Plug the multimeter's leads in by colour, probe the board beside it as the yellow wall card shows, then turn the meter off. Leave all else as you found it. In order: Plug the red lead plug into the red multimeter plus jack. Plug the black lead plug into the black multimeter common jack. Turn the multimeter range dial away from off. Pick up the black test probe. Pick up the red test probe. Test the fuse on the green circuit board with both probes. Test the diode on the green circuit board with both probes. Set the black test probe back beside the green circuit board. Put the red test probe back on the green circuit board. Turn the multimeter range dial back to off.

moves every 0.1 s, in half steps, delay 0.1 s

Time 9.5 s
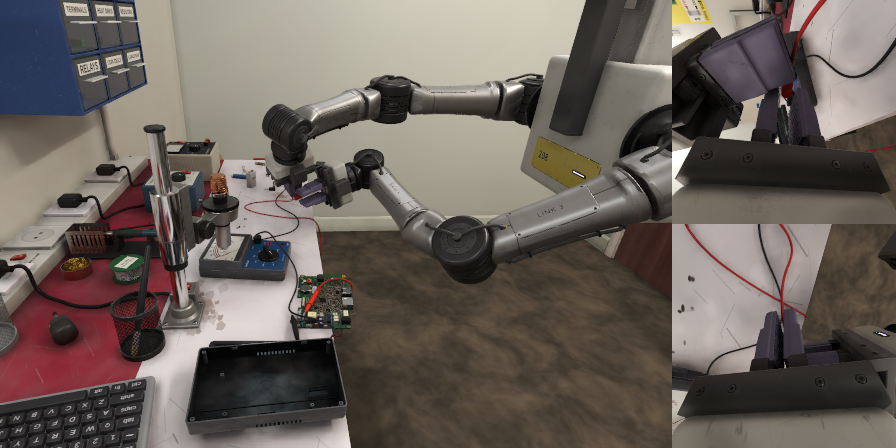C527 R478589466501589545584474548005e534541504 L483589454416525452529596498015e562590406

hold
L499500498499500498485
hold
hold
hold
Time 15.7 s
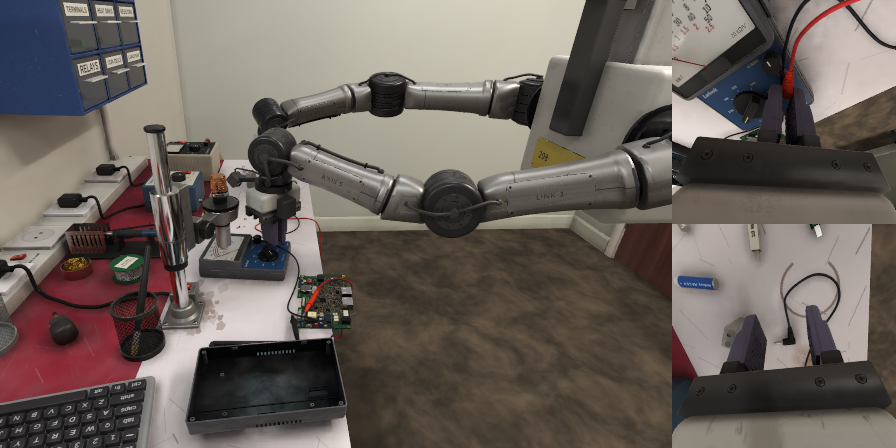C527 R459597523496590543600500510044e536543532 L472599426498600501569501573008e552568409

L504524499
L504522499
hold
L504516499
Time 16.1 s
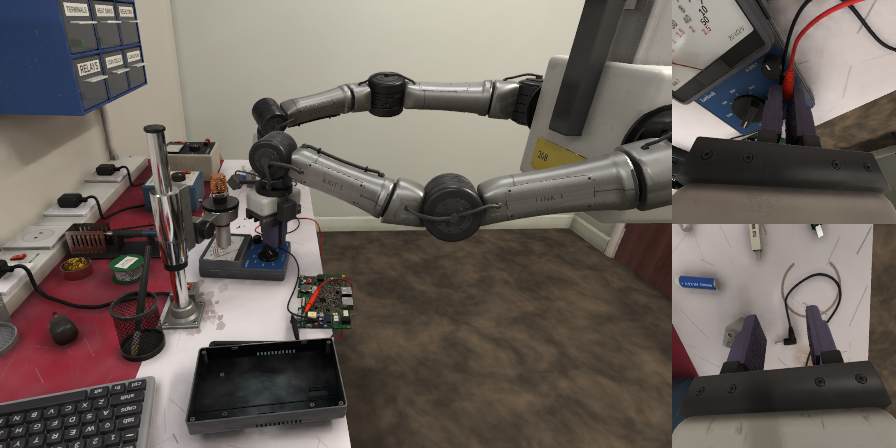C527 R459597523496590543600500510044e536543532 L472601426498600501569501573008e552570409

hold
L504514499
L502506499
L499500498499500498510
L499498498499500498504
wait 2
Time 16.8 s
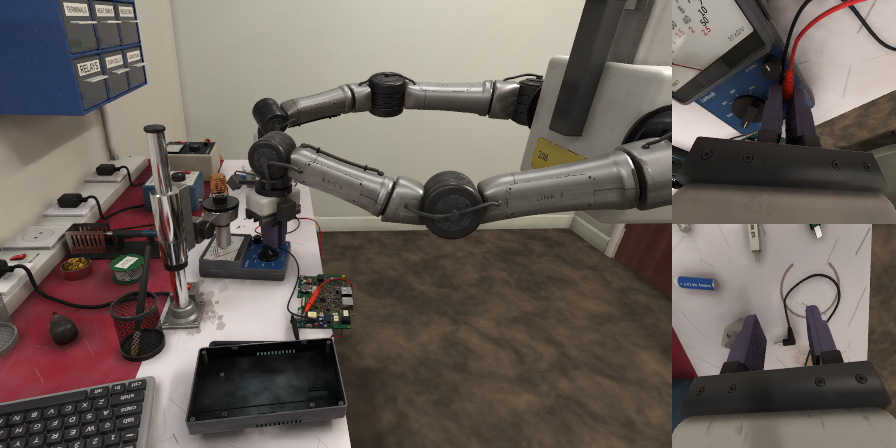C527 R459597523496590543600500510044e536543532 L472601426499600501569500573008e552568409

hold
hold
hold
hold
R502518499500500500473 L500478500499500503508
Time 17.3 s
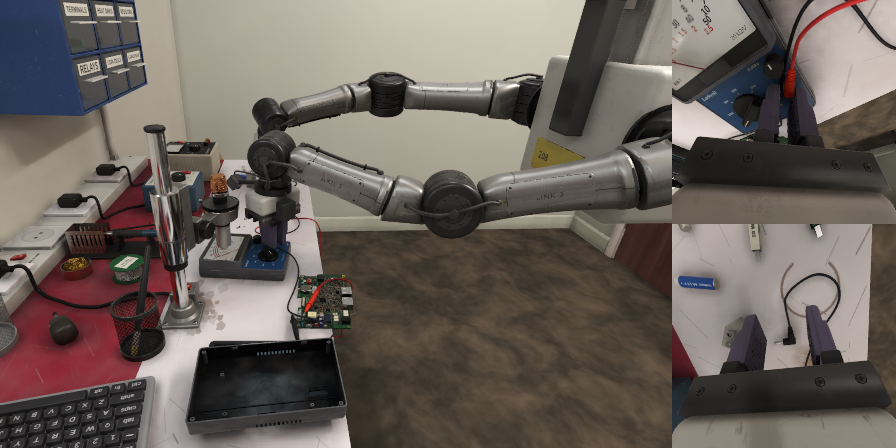C527 R459597523496590543600500510044e536543532 L472600425499600501569501573012e552568409

R501536497 L500460500496502506500
R501540497500498500500 L500460500491506514500
R500532500 L503472501486508525500
R501524502 L506476504482510531500
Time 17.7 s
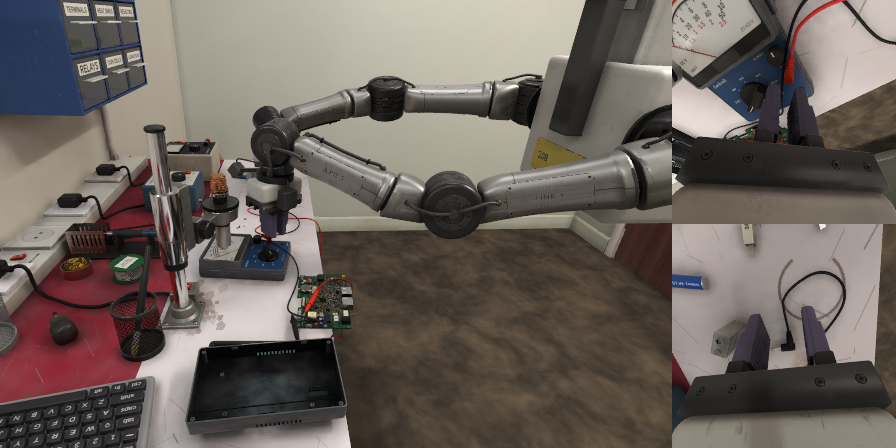C527 R459603522496590543599500510032e536546532 L472594425493600497570507571013e552570409

R503520501503500501477 L509478505480510531500
R500512500 L514484509480510531500e521552488
R497502499500500500500 L525490514479510530500
R499500498 L542498524479508530500
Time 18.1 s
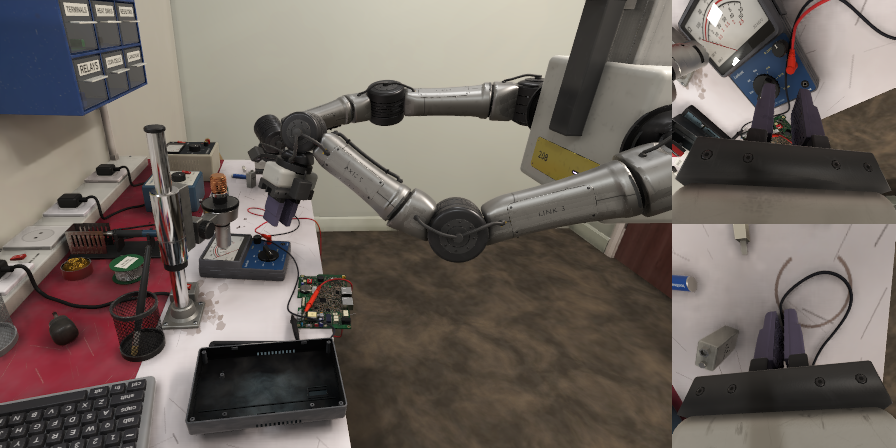C527 R459607523495590544599500511005e536548531 L474589427469594485570534563020e557582408

L554506533479508530500
L554510535483508524500
L543508526487506516500
L520504514493502509500
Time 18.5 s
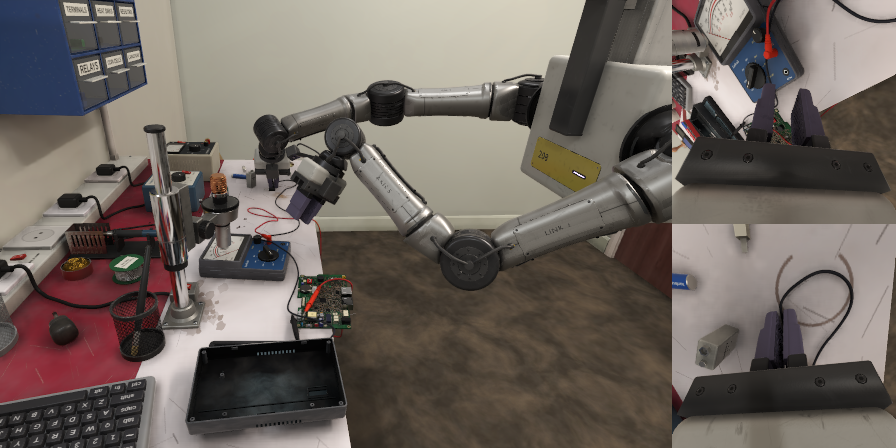C527 R459607522495590544599500511005e536548531 L485590433449582474564556552020e566596407

hold
hold
L499500498
R500496500 L501500502
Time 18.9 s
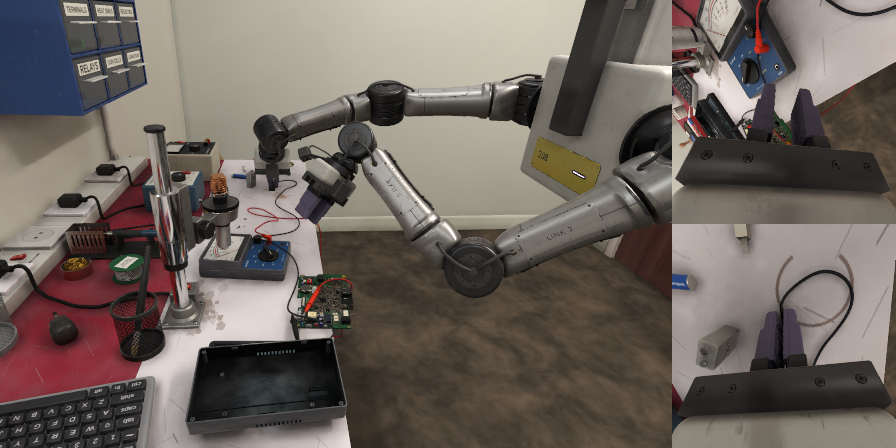C527 R459607522495590544599500511005e536548531 L487590435445579472562561549020e568598407

R501482497 L502500510496504506500
R503466492 L502498523492506512500
R509460473500496496500 L506496532488508518500e506508498
R517462450502494493500 L508494542486512520500e506508498
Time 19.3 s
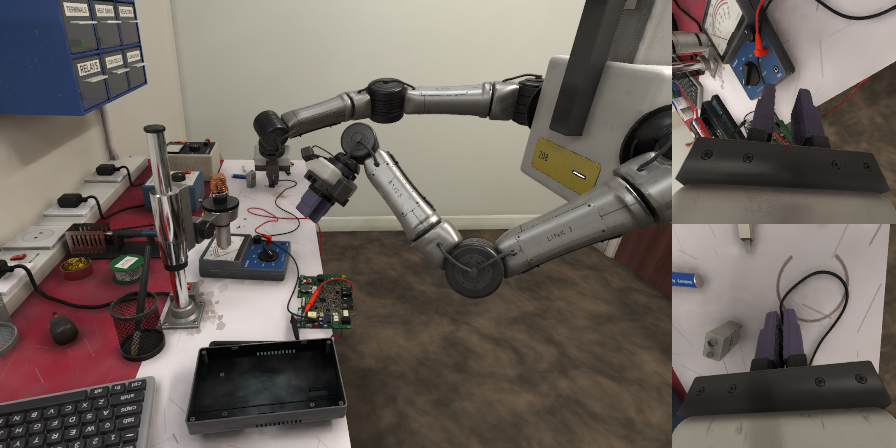C527 R459602521495590544599500511005e536545531 L488590438440574471560566545020e569599407

R523460427503494490500 L510496541485512521500e507508502
R527462414502494489500 L509496539485512521500
R526460413502492489500 L508494542485512521500
R527462414502492489500 L508494542485510521500
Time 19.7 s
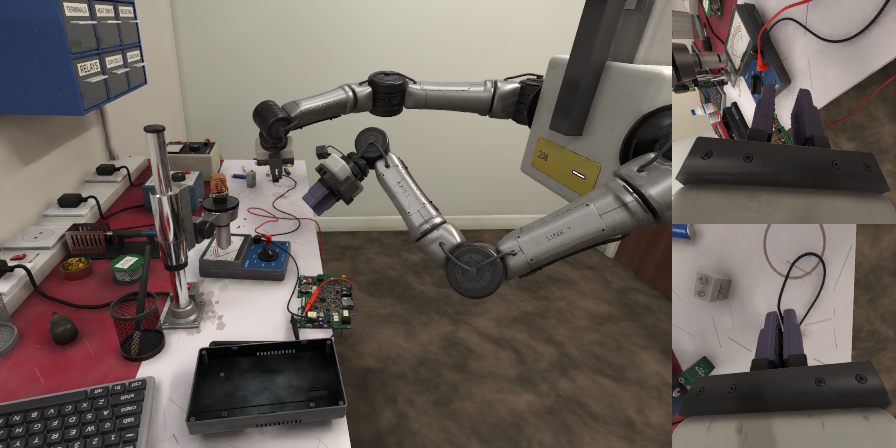C527 R464595507499589545599493515005e535541527 L489589446428562469553578533020e570601407

R531464415501492487500 L509494544485510521500
R535468413502490484500 L509494544483510522500
R541486417503486480500 L508494542483508522500e497496503
R544502427504484477500e499496449 L509494539484508519500
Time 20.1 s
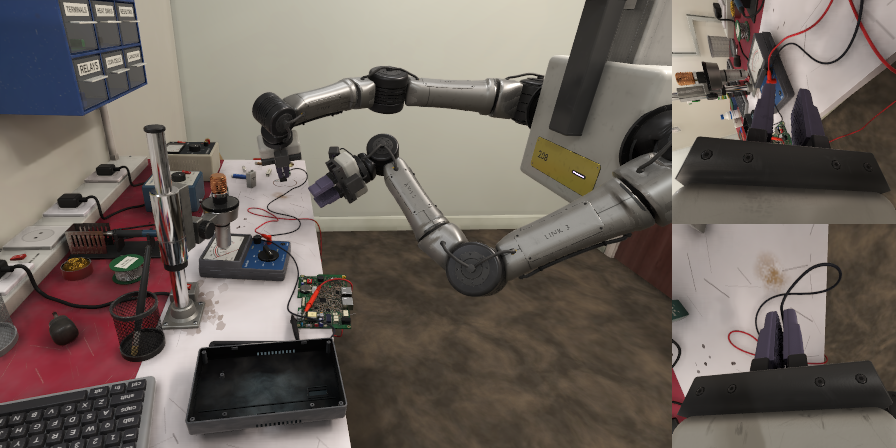C527 R471587489505588547596483522005e533537516 L491587455417545468541589519020e571602409

R540510443503486480500e501488459 L508494531487506516500
R530508460500490485500e500486468 L506496526490504513500
R514504482501494491500
L500500504
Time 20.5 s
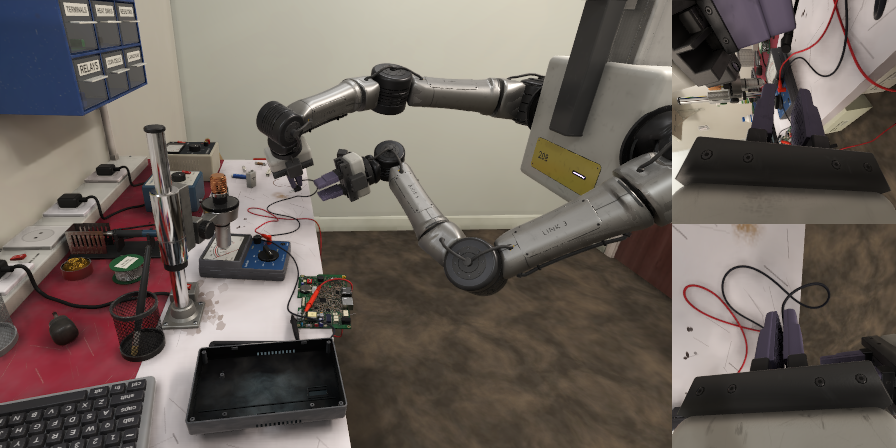C527 R479588476512586550590469531005e534535507 L493586463410531468530595507020e570601410

R500502500
hold
L497500499500502500495
L481504501497502497500
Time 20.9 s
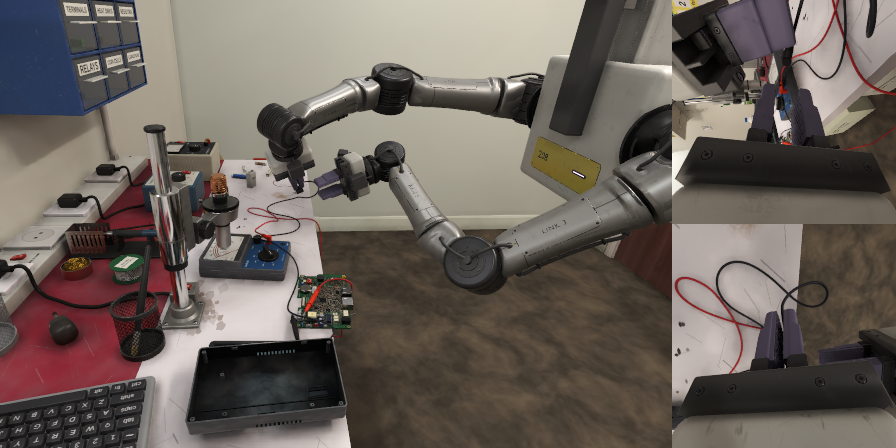C527 R480588475513586550589468532005e534535506 L493586463410530468529595507020e570600410

L462506502493502494500
L462504502494502496500
L470504501497502497500
L478508498
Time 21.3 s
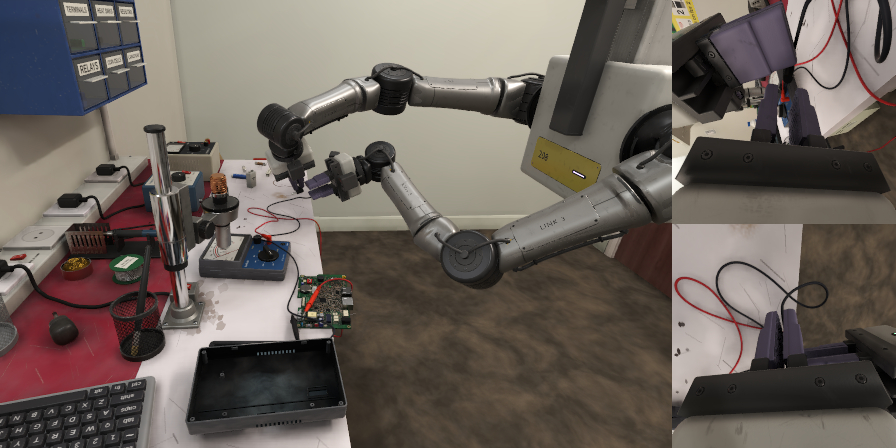C527 R480588475513586550589468532005e534535506 L487587463411531468532595503015e569598411

L483508494
L490504495
hold
hold
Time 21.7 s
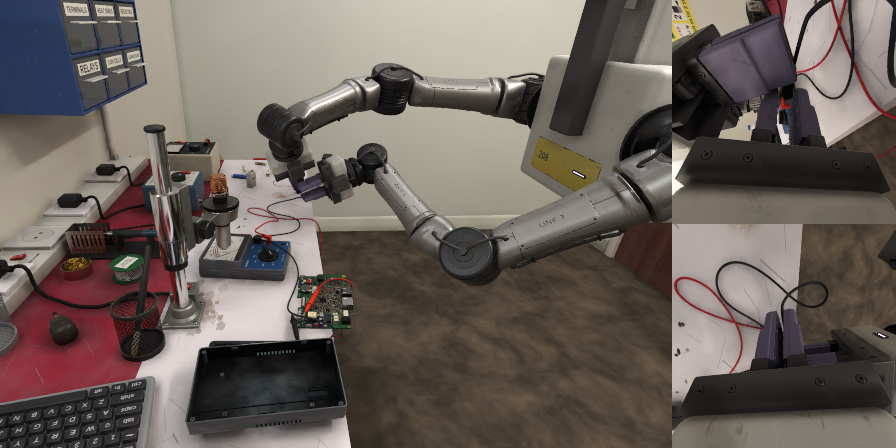C527 R480588475513586550589468532005e534535506 L483589462411532468533594502015e568597412

L500500500500500500485
L500500500
hold
hold
hold
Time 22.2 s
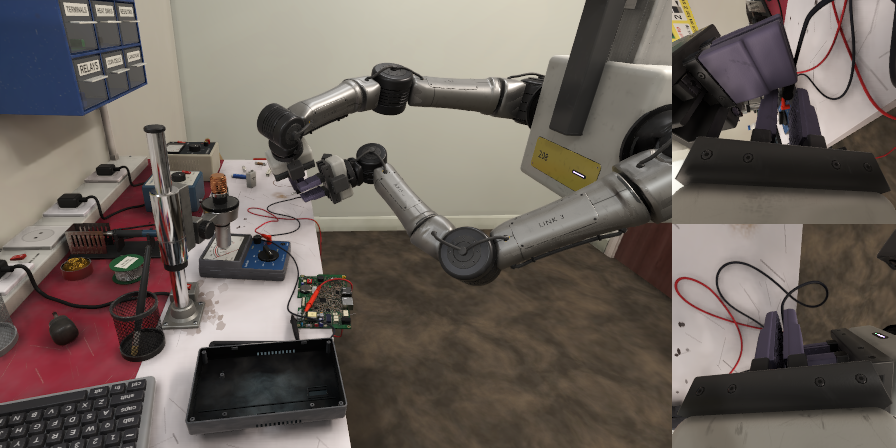C527 R480588475513586550589468532005e534535506 L483589463411532468533594502010e568597412

hold
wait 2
R500500500500500500510
R500500500500500500506
hold
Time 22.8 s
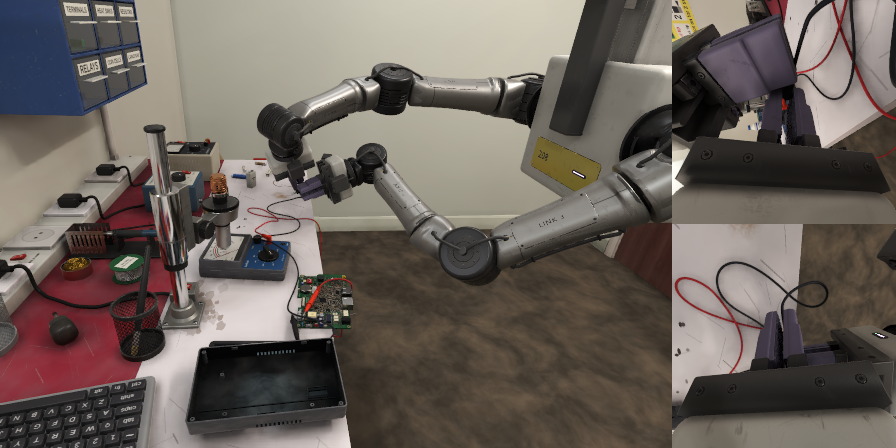C527 R480588475513586550589468532005e534535506 L483589463411532468533594502008e568597412

hold
R499492496
R496482491
R495474483500500500539
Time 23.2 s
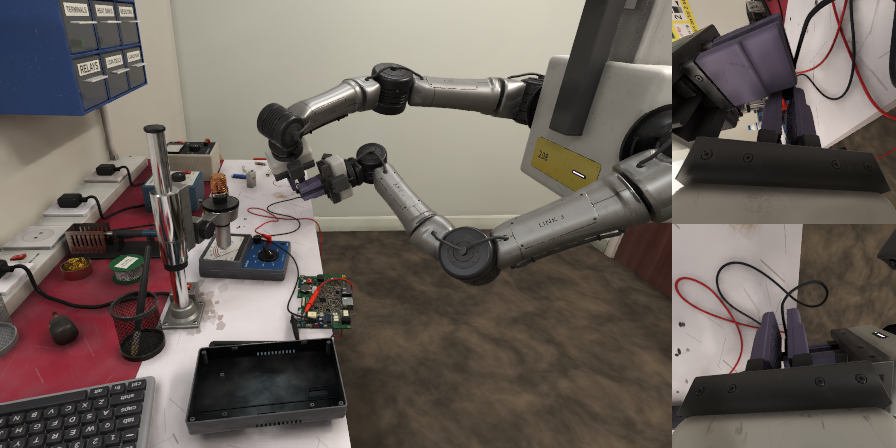C527 R480588475513586550589468532011e534535506 L483589463411532468533594502008e568597412

R498470477e504478473
R501474474e505476470
R502480473
R503488480
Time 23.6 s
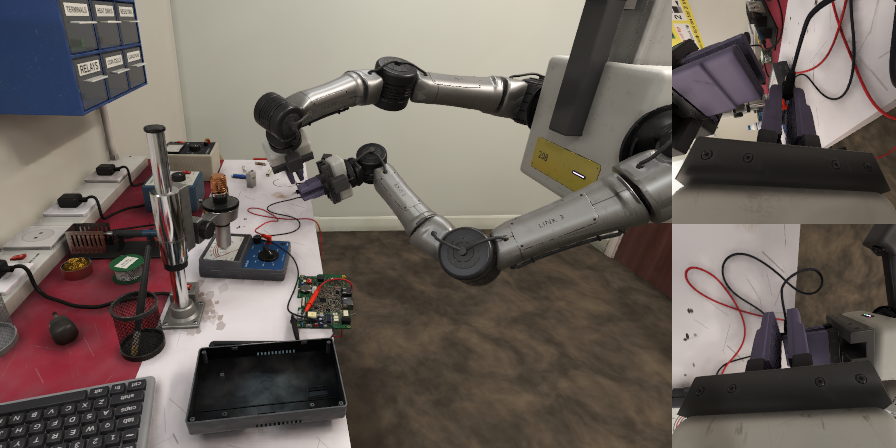C527 R479582470513586550589468532018e535531499 L483589463411532468533594502008e568597412

R502494489
hold
hold
hold
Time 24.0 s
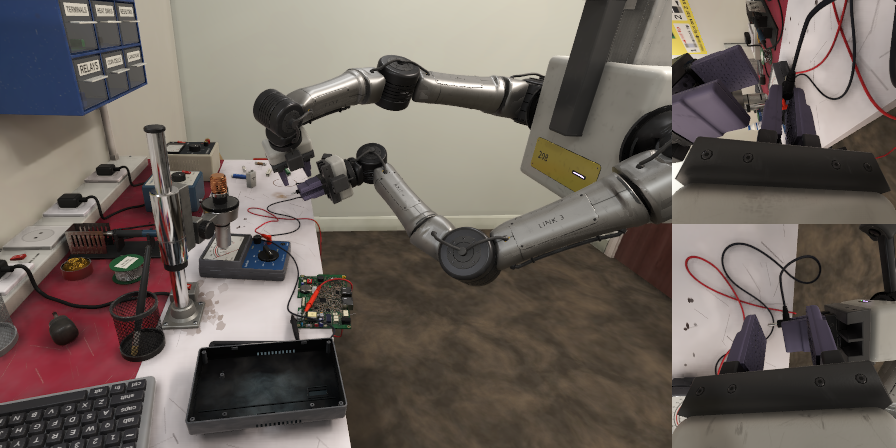C527 R479580467513586550589468532050e535531497 L483589463411532468533594502008e568597412

hold
hold
R504496511492492497490 L511500483503500490500
R511492523486484492500 L523498465507500480500e502510473
R513490534484478491500 L531498453511500474500e504512466
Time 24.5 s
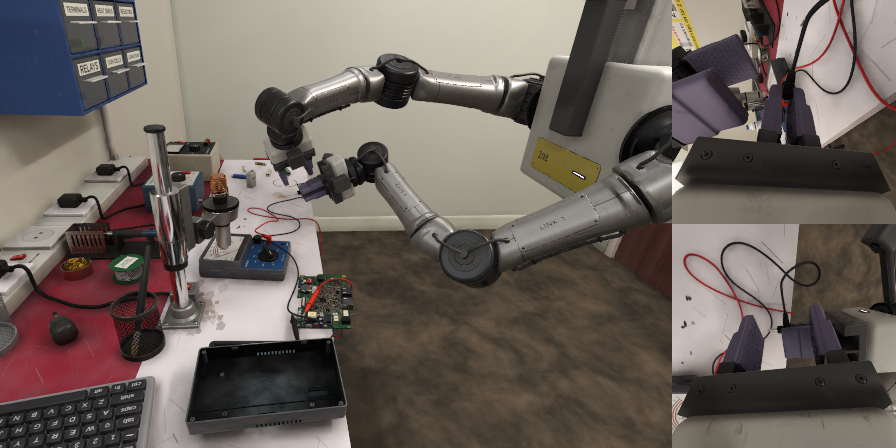C527 R481579470513588547586467538048e534529504 L485588459413539469540592505008e568598409

R515488533482474492500 L535498446514498469500e507514467
R514488531479472491500 L537498440515498466500
R514492529479472491500 L535498441514498464500
R512494525480472493500 L530500445512498465500
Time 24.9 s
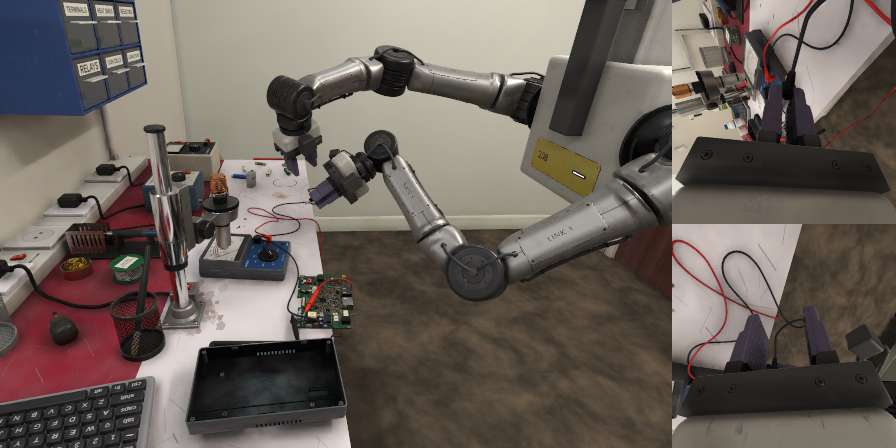C527 R484577477510593536574469560040e535526520 L493588447426562474560578514008e570601403

R511494523481472495500 L523500450512498465500
R508496520481472495500 L512500454514498464500e494492490
R507500517483470496500 L503502458515498466500e488486492
R505504513481470497500 L491502461513498467500e480478488
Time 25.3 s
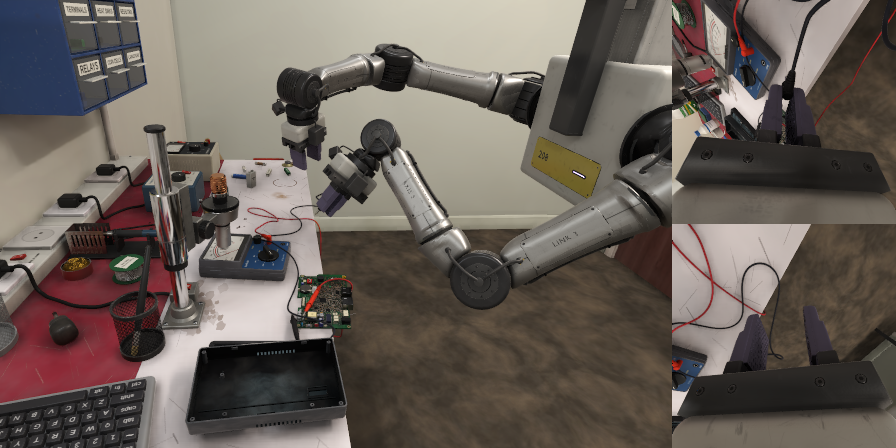C527 R486577481507597524557476578040e537525531 L496588437444581481578559522008e569600400

R504506511482470498500 L484504465512498465500e461454455
R503506507482470498500 L475506469512498465500e452438444
R501508502482470498500 L464506469512498465500e459440462
R501510502483470500500 L458506476515498466500e464442486
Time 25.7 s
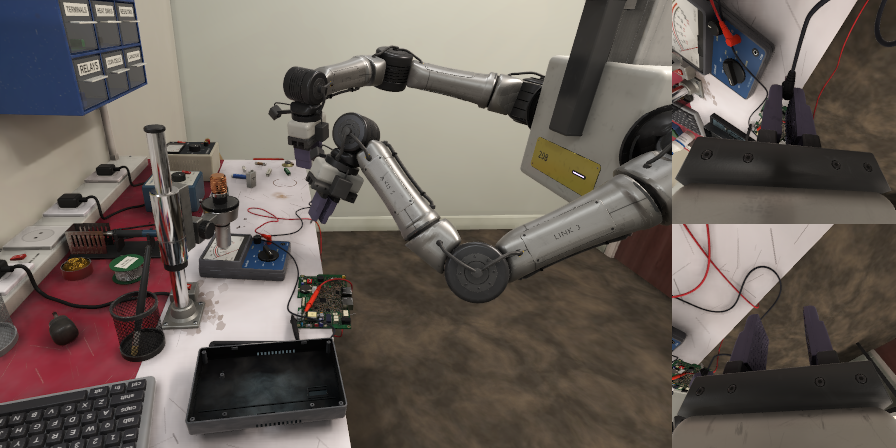C527 R486578483504599512537487592040e538527539 L491589429468594489590534527008e560589392

R502512506484470502500 L453506480513498467500e467440504
R503510503482470503500 L451506480513498467500e468436517
R501510502484470504500 L454508481512498470500
R500508500486474503500 L466514485508498477500
